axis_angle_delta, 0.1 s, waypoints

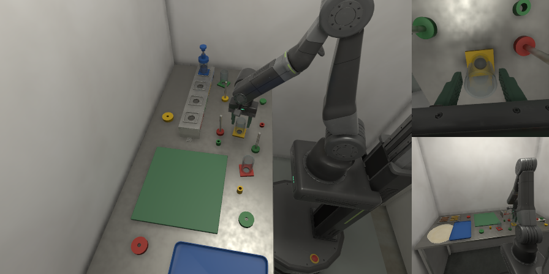R 410 -132 68, 0 0 -100, 99 -15 0, 56. Base. Camera 433 556 824, 12 -61 -78, -99 -17 -2

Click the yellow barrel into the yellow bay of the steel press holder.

position: 0.0 0.0 0.0; gripper: 1.6
base: 0.0 0.0 0.0
